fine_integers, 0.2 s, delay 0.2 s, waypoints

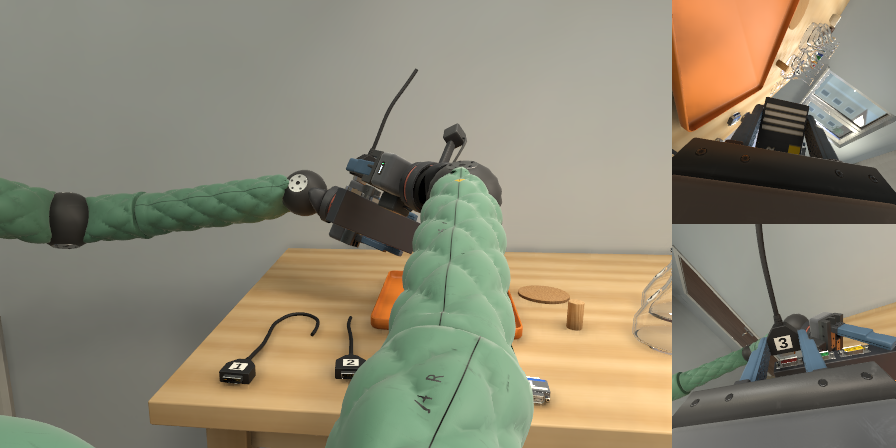R 908 -10 246, 2 100 8, 91 2 -42, 39. L 1000 8 133, 46 -84 -29, 42 -8 90, 56. Camera 458 -627 313, 53 83 -19, 84 -54 -1
90847,-963,24649,-13240,-8228,-9235,3883,100010,846,13290,17062,7585,1151,5564

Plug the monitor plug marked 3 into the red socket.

90624,-903,24176,-13244,-8223,-9239,2905,100017,869,13238,17153,7562,1174,4559
